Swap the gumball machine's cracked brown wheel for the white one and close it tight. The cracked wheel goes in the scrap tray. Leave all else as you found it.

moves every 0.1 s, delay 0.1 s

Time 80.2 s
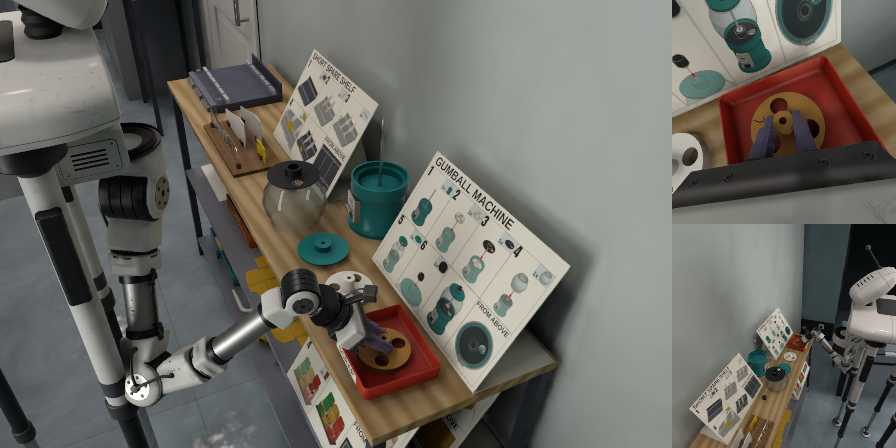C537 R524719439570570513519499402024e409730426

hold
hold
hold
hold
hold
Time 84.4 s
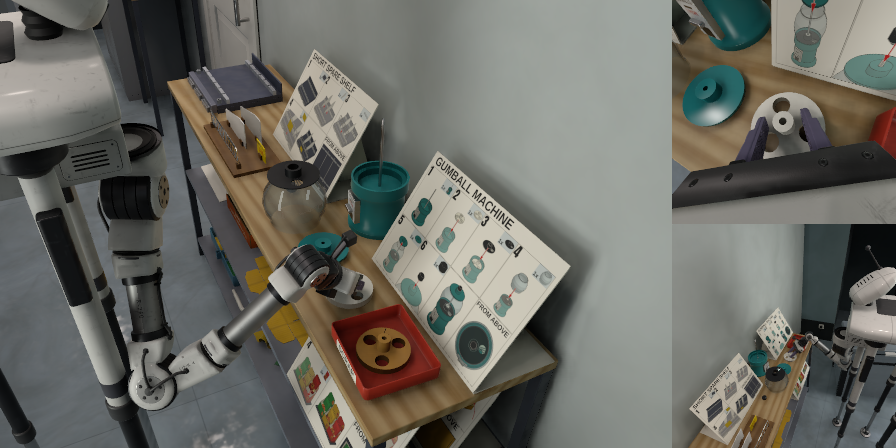C537 R507720485537571560585500448046e414728422

R500500500500500500460
R500500500500500500460
R500500500500500500460
R500500500500500500460
hold
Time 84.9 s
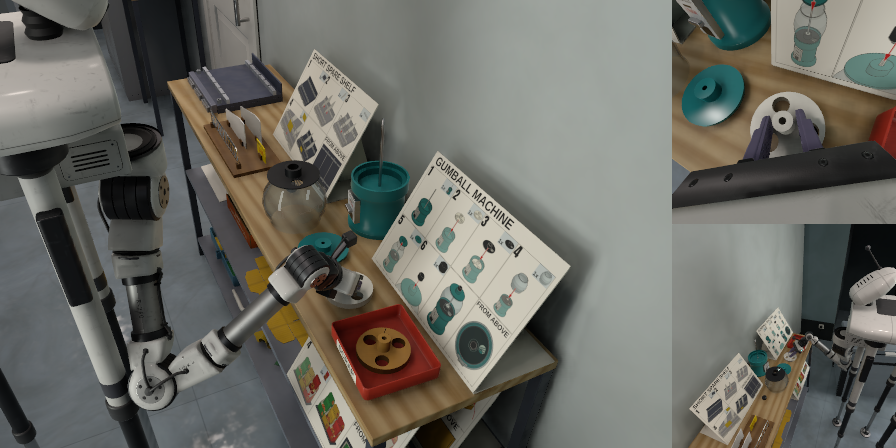C537 R507720485537571560585500448024e414728422

hold
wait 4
R500494500
R500489500
R500484500500501500500
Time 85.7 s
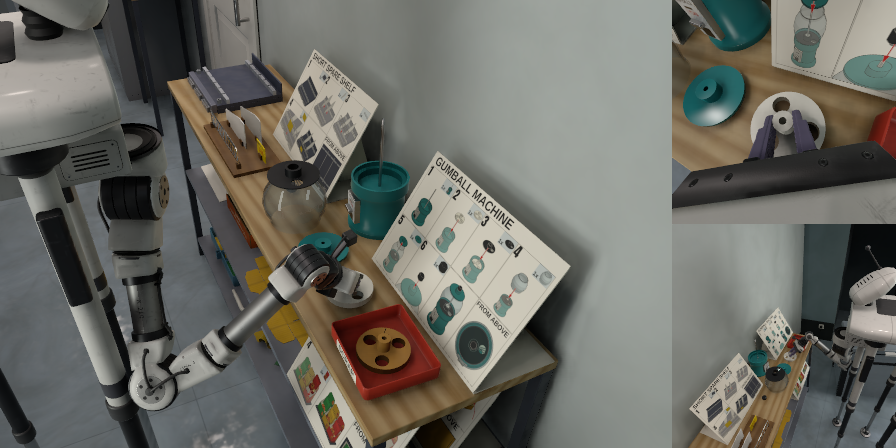C537 R507718485537571560585500448024e416727421

R500480500500502500500
R501469501500503500500
R503458504500504500500
R504450508500505500500
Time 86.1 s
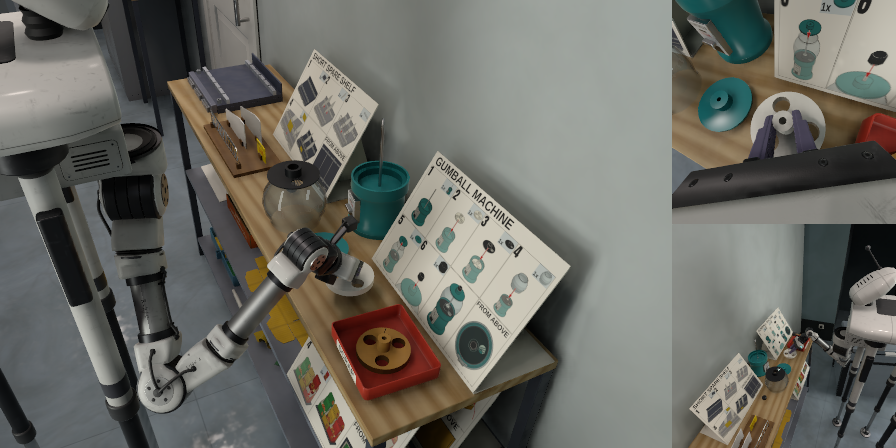C537 R508706485539571558583500444024e424722416

R505447512500505500500
R506447517501506499500
R507448521501506499500
R508450526501506499500
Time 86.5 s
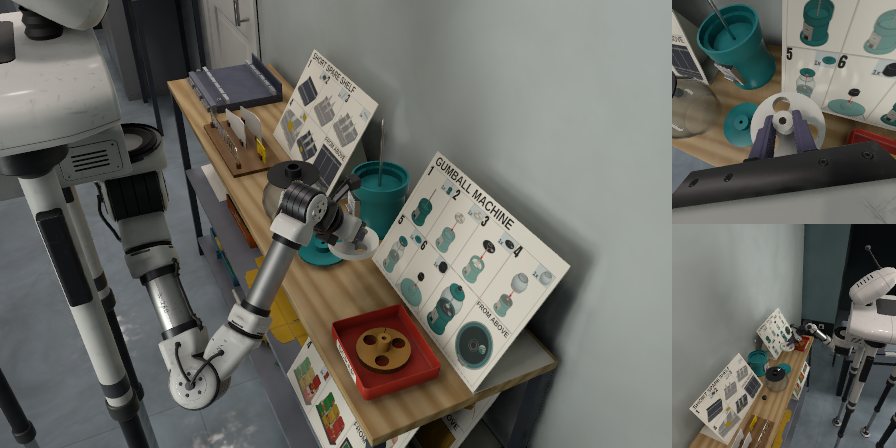C537 R510685492544571555578500438024e445707409

R509453530500505500500
R511457535500505500500
R512460538500506499500
R512463541500506499500
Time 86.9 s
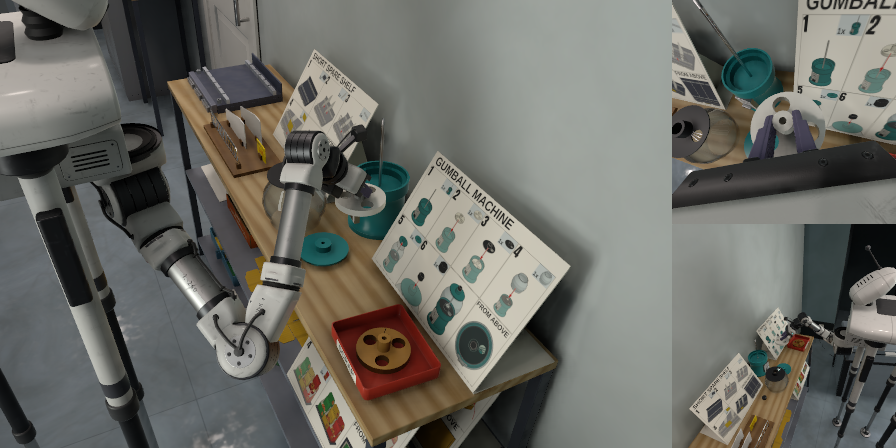C537 R514665508548571551573500431024e467687413

R512465543500506499500
R513467544501506499500
R514469544501506499500
R514469545500505500500
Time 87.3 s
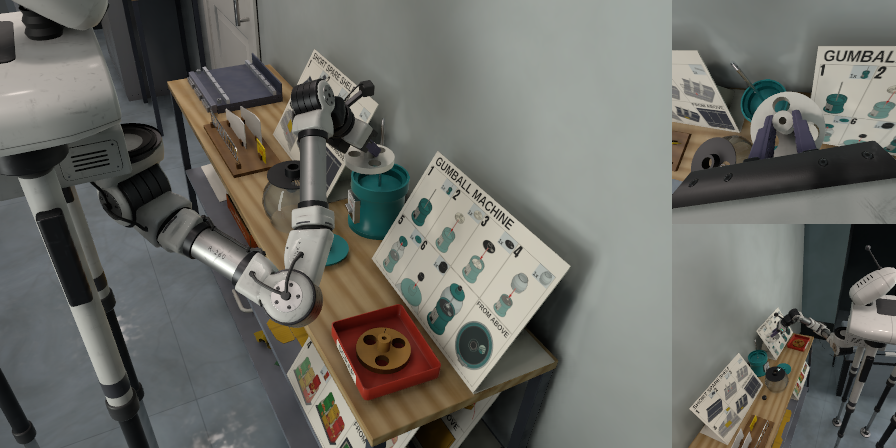C537 R520651526552571547567500426024e484669427

R513469545500505500500
R513469545500506499500
R512471543500506499500
R511479538500505499500
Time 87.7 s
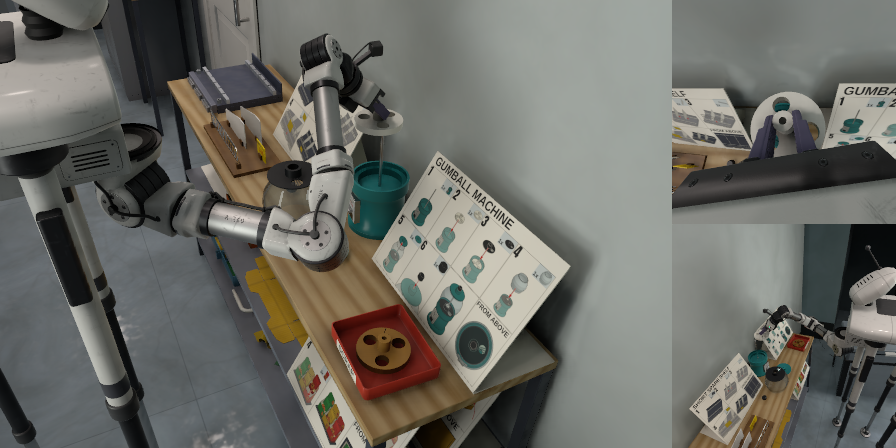C537 R524640542555571543562500421024e493653445

R509490530501503499500
R506504519501502499500
R503514509500502500500
R501517502
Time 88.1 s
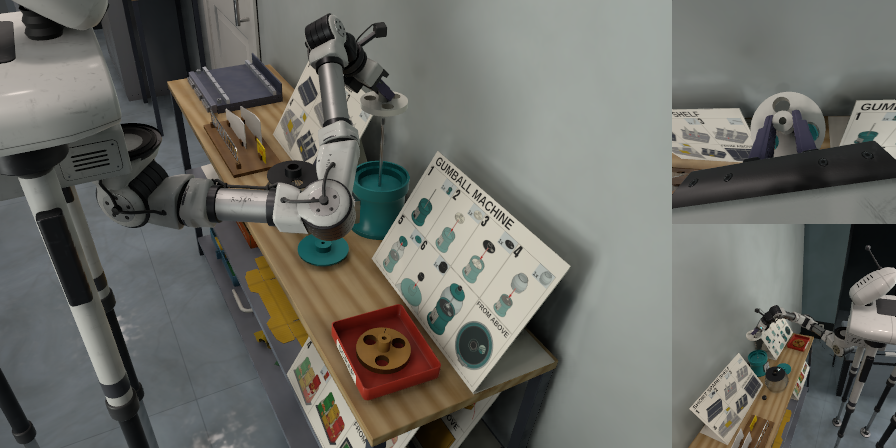C537 R527641551557571541558500418024e495650453

R500513500
R500507499
hold
hold
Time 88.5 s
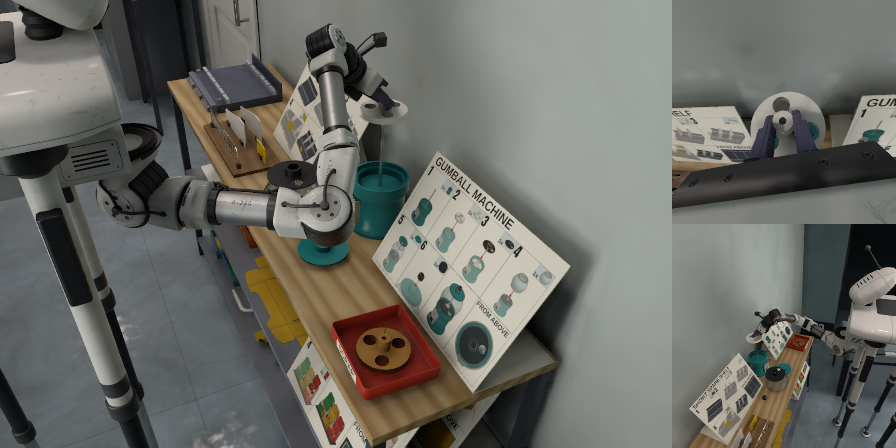C537 R527644551557571541558500419024e495652452

R500500500
hold
R500503500
R500506501
R500506500
R499504500
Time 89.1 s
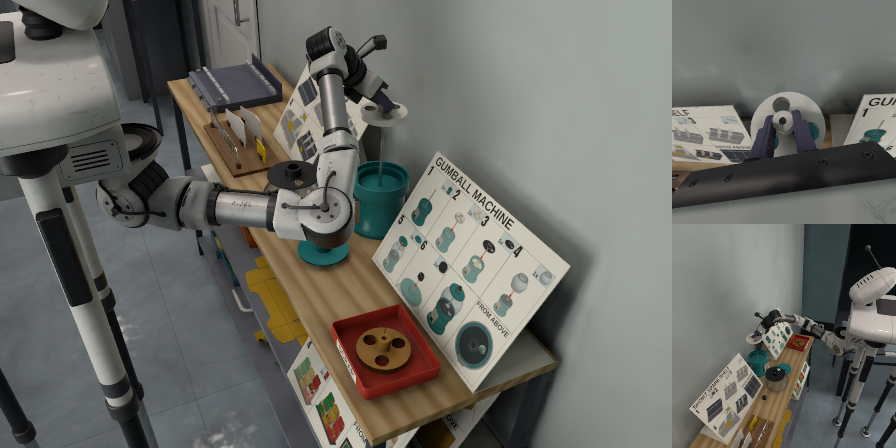C537 R527646552557571541558500419024e495653452

R499503500
R500503500
R500505500
R500507500
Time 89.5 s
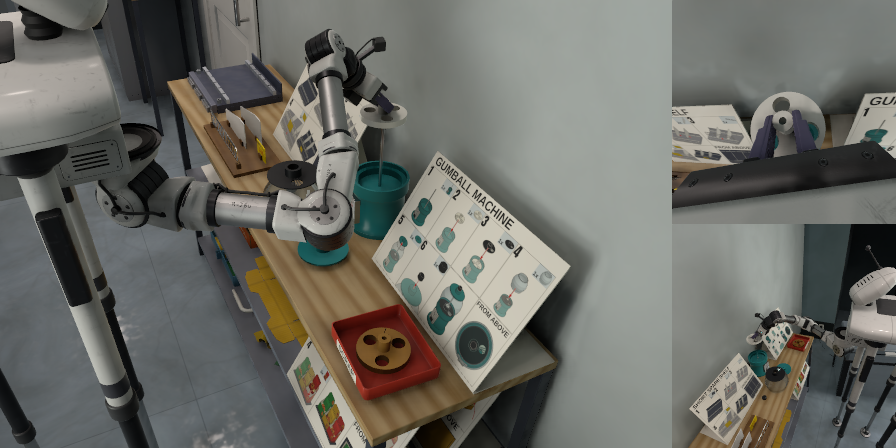C537 R527646551558570541558500419024e495653451

R500508500
hold
hold
R500503500
R500500500
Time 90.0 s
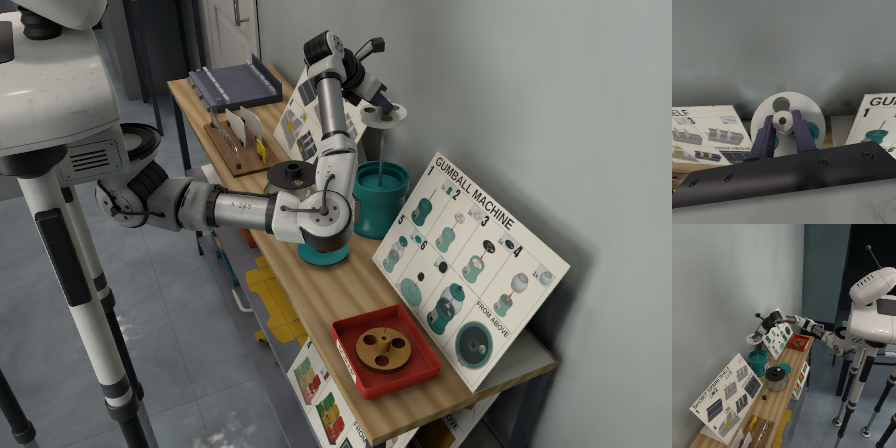C537 R527646551559569542558500419024e495654451

hold
R499500499
R499502499
R499503500e500506500
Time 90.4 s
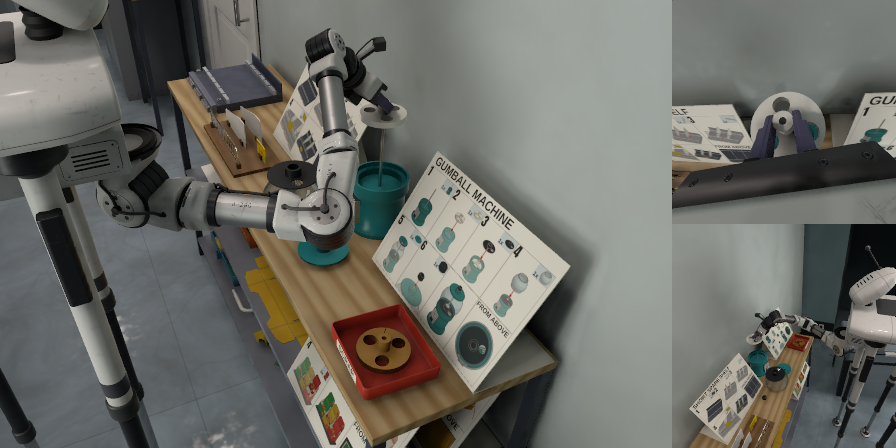C537 R526646551557571541558500419024e495653451

R500505500
R500507500
R500508500
hold
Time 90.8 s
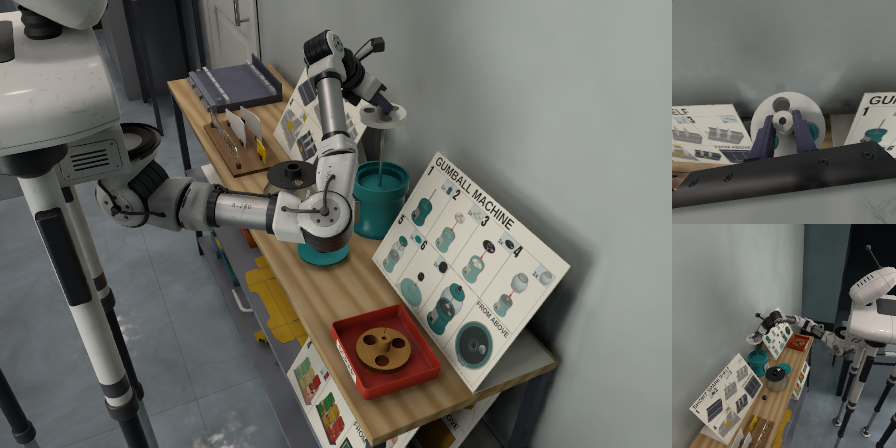C537 R526646551559570542558500419024e495655451

hold
R500503501
R501500501
R502500501
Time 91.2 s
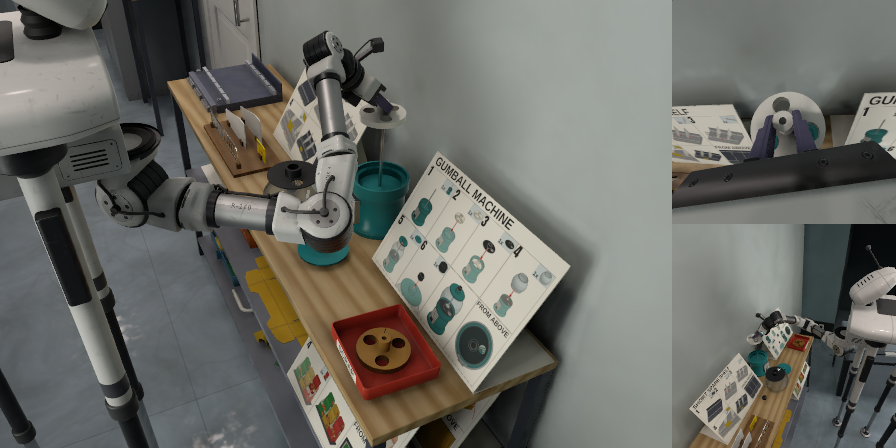C537 R526646551558571541558500419024e495654452

R503500502
R502502502
R501503501
R500505500
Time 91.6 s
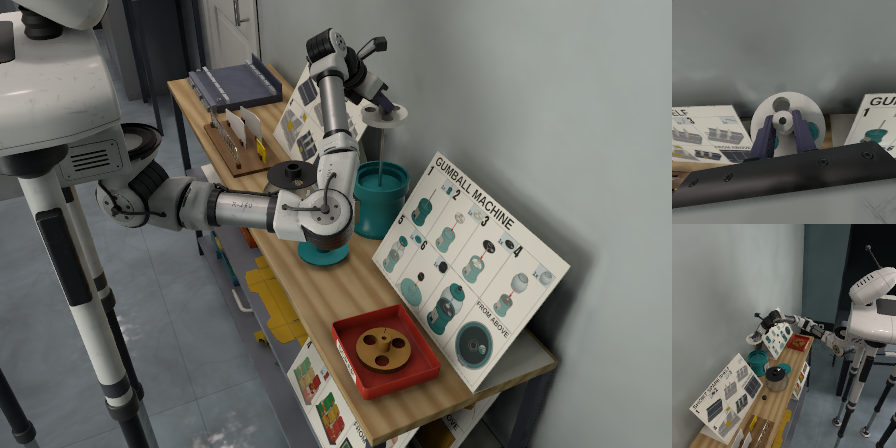C537 R527646552558571541558500418024e495654452

R500507500
hold
hold
R501503501
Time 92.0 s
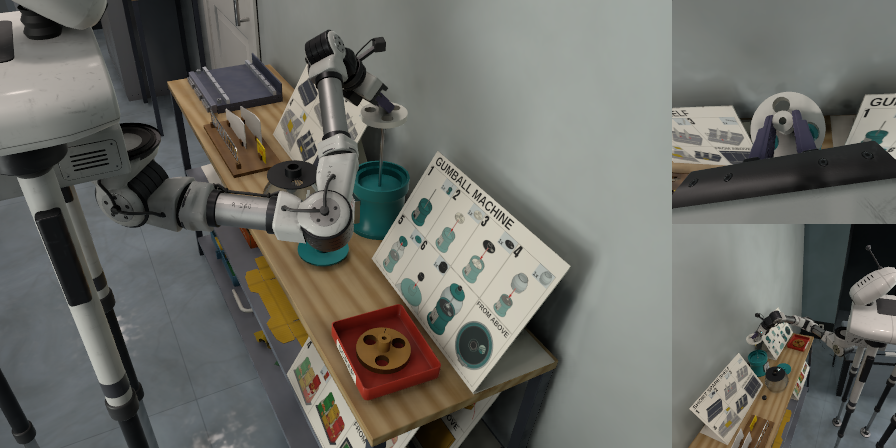C537 R527646552558570542558500419024e495654452

R501500500
R500500499
R499500498
R498502498
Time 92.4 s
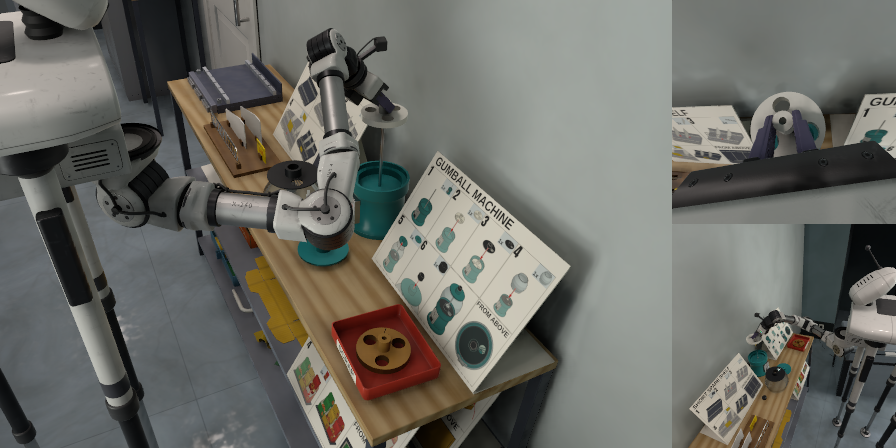C537 R527646552557571541558500419024e495654452

R499503499
R500505500
R500505500
hold
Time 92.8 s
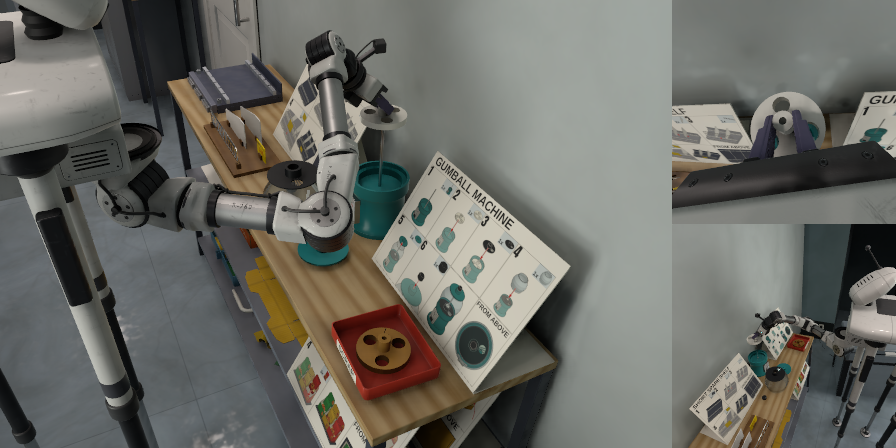C537 R527648551557571541558500418024e495655451

hold
hold
R500505500
R500513500
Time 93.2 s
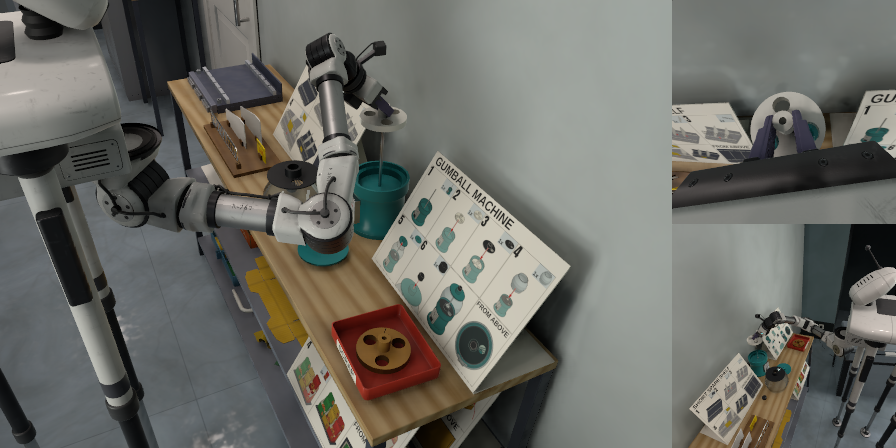C537 R527650551557571541558500419024e495655451

R500525500
R499537500
R500557501
R502559502
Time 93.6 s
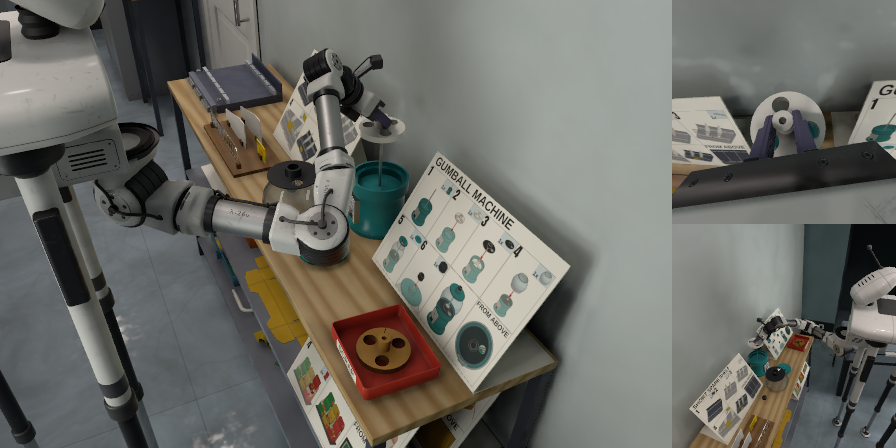C537 R527665551557571541558500418024e493664448

R498551500
R499550501
R500546501
R499539500
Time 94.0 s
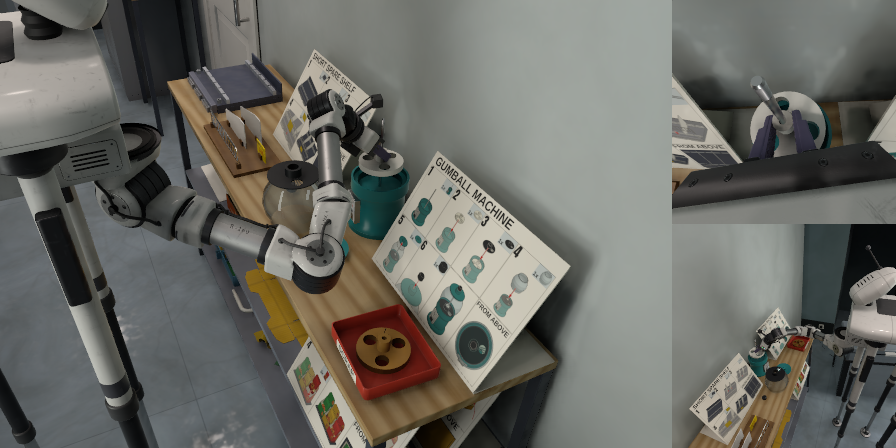C537 R527684551558571541558500418024e489676444

R498528500
R499521500
R499516501
R499513501
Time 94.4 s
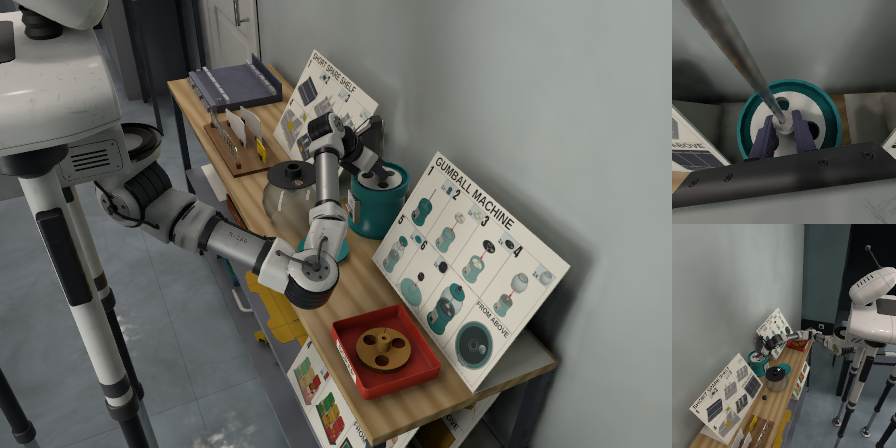C537 R527692551558571541558500418024e487681443

R499508501
hold
hold
R499505501499499500522
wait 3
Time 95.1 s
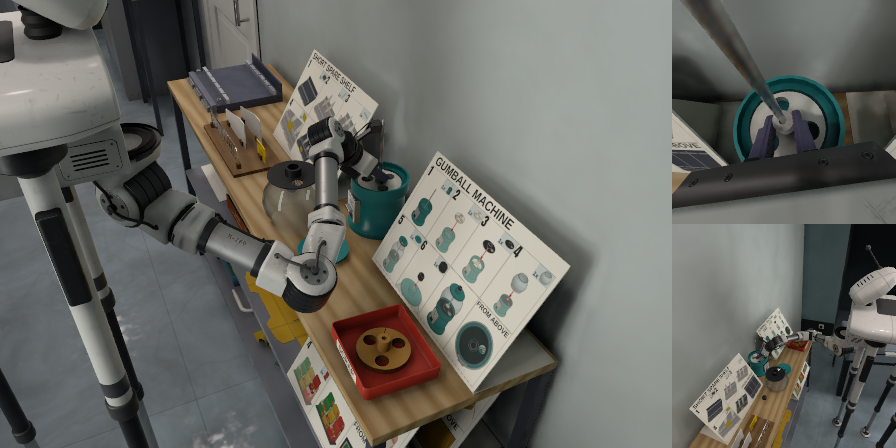C537 R527693551558570541558500418024e487682442

hold
hold
hold
hold
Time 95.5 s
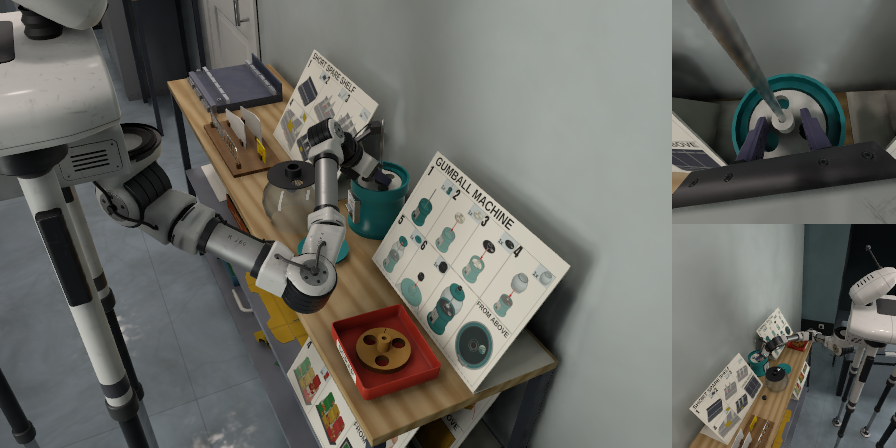C537 R527694551558570541558500419045e486683442

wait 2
R499494500
R497488498
R495485496500502500500
R491488493500503500500
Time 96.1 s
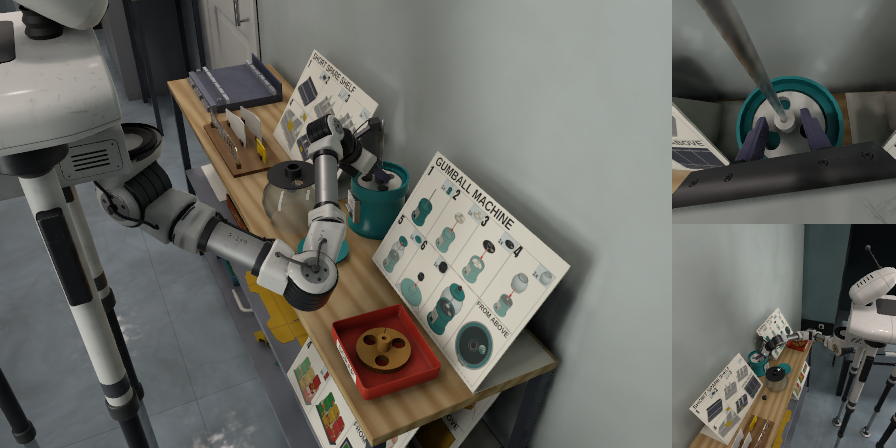C537 R525689550558571540557500418046e487681442

R484487492500504500500
R476485491500506500517
R464483496500508500500
R455482503500509500500e514473520
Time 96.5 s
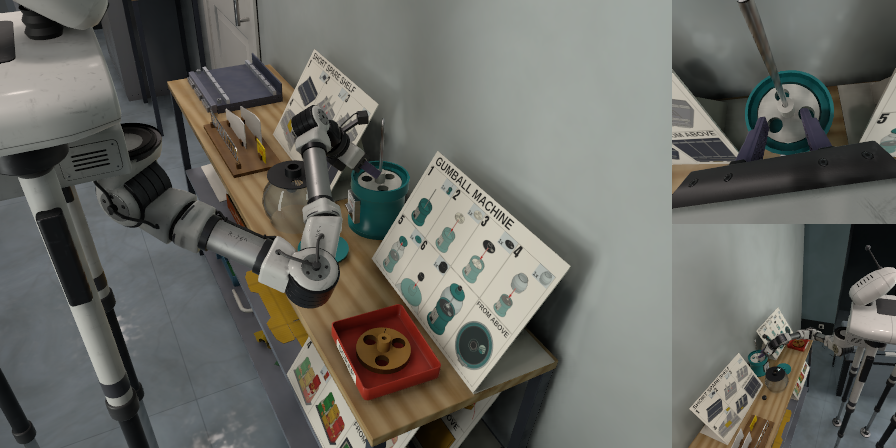C537 R513683547561571535549500413051e488678444

R449481508500510500500e520450525
R448481510499511500500e521436532
R447481510499511500500e516432541
R447481511500511500500e509432548
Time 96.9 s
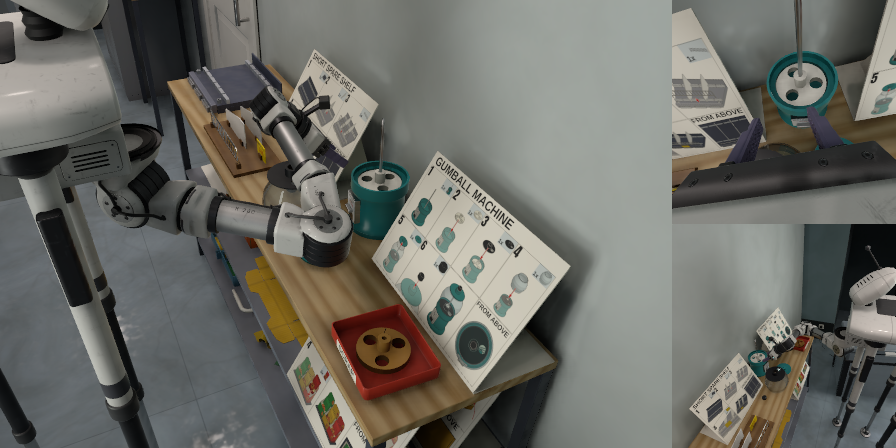C537 R495676551566570527538500408063e496656457

R449483511500510500500e501433551
R453488510500510501500e494436549
R464501507499508501500e491452540
R477513504499507500500e492471530
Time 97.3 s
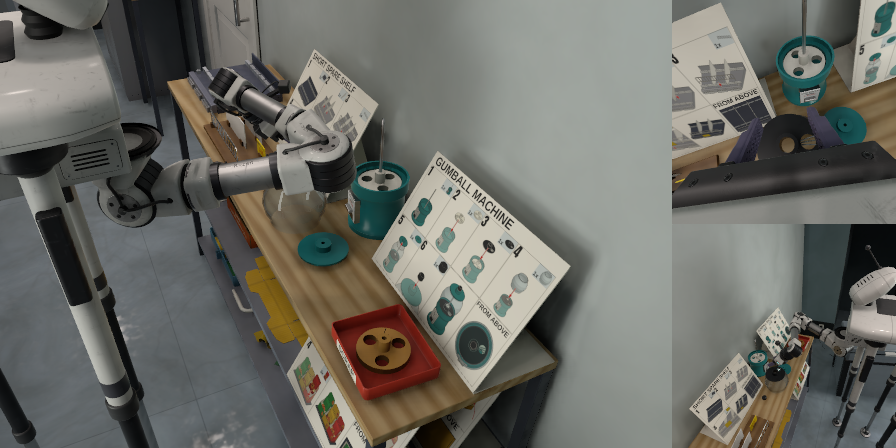C537 R476672555569570518526500403063e494631476

R490518502500504500500e495485516
R496517501500502501500e497490506
R499516500e497489502
R500516500e496487502
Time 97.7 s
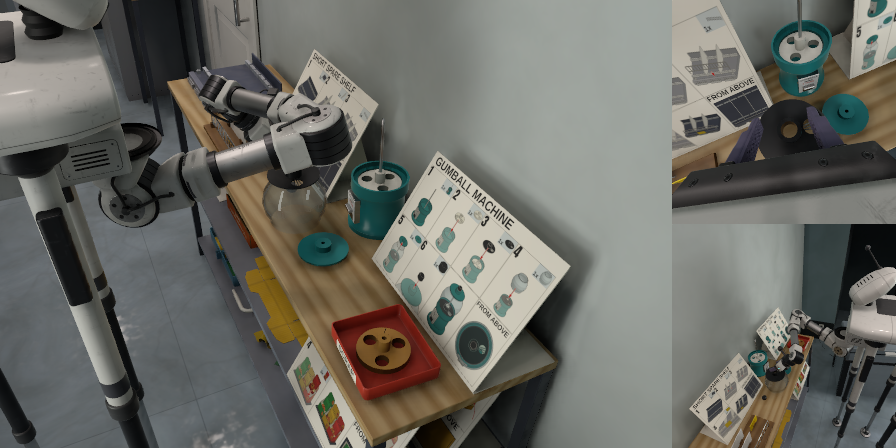C537 R473680555569571515521500402063e492626480

R501510500e497489500
R500504500
hold
hold
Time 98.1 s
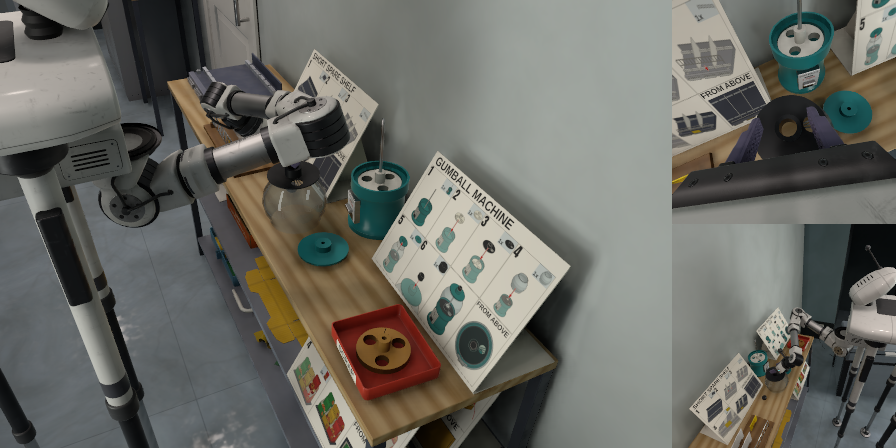C537 R473682555569571515522500402063e491623480

R500504500
R500509499
R500515499
R500518499
R500517500
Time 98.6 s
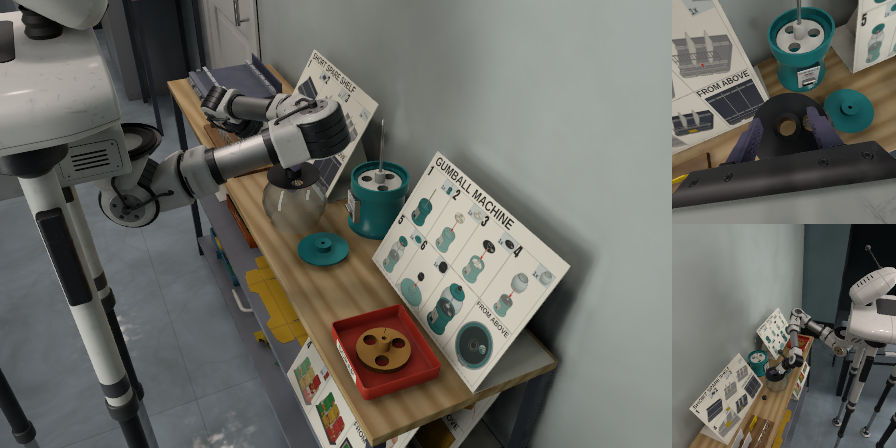C537 R473686555569571515522500402063e492626481

R499512500
R499506500
hold
hold
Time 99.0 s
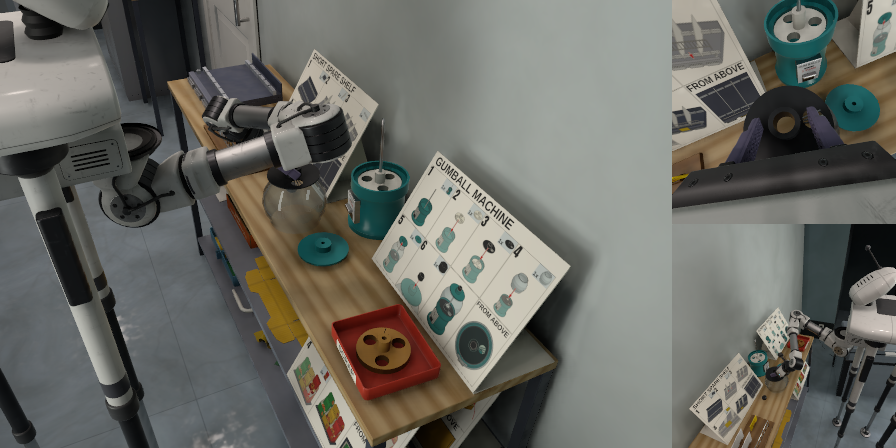C537 R473691555569571515522500402063e492627482

R500500500500500500460
R500500500500500500460
R500500500500500500460
hold
R500500500500500500460
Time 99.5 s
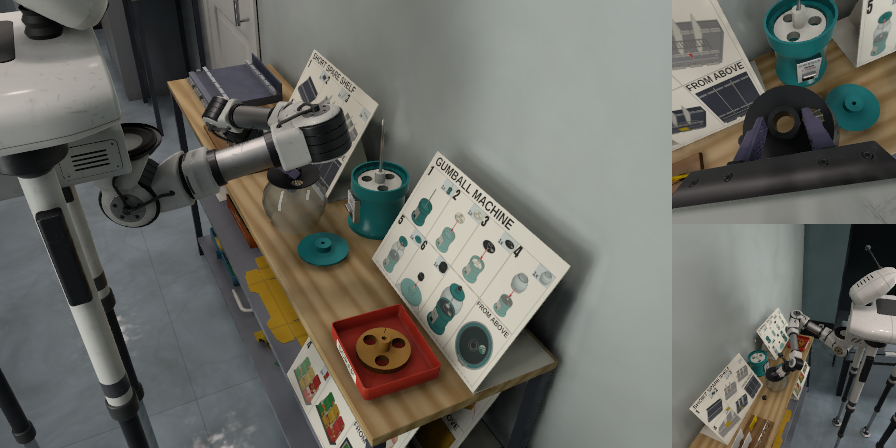C537 R473691555569571515522500402041e492627482

R500500500500500500490
R500500500500500500490
R500500500500500500490
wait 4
R500495500
R500489500
R501484500500499500500
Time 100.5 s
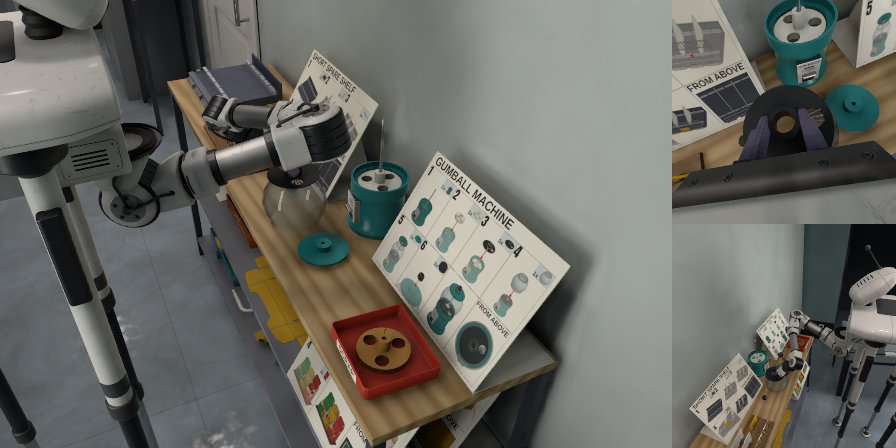C537 R473689555569571515522500402040e492626482

R501480501500498500500
R504470500500496500500
R507459500500495500500
R514452499500493500500
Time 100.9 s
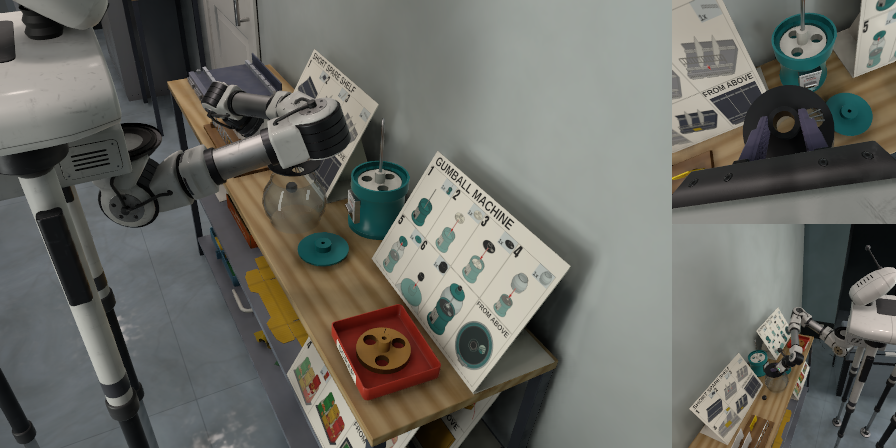C537 R474677555568571519527500404040e491621476

R521450499500493500500
R530453499501492500500
R537457498501492500500
R543464497500492500500
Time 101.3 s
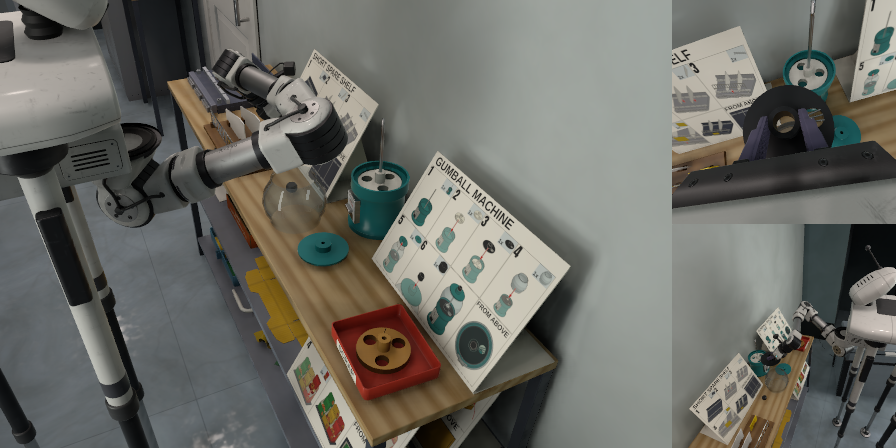C537 R485658554565571526537500407040e490616459

R547469496500493499500
R550474496500493499500
R551476495501492500500
R552478495501492500500
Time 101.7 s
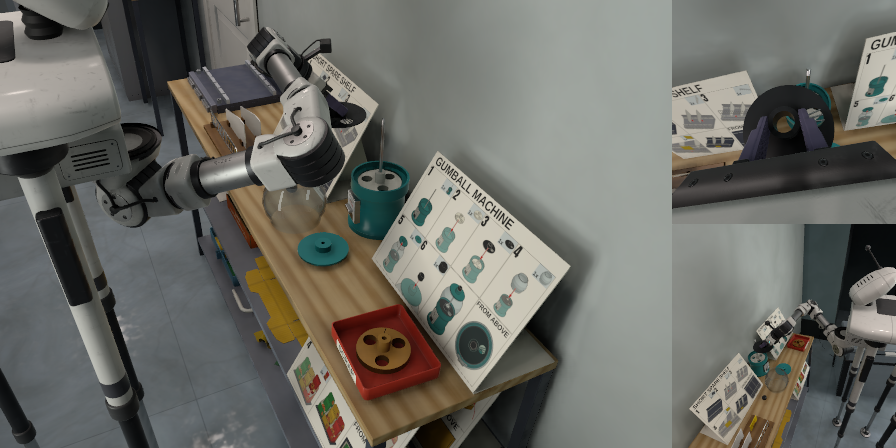C537 R505646553562571533547500412040e488619447

R551479495500492499500
R545487496500493499500
R536496497500494500500
R522508498500496500500
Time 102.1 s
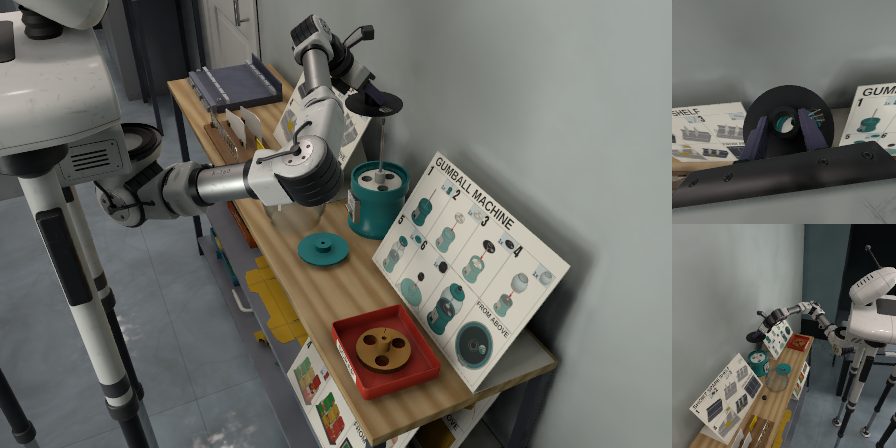C537 R525641551558571540556500417040e488624442

R510515499500497499500
R502517500
R500513500
R500507500
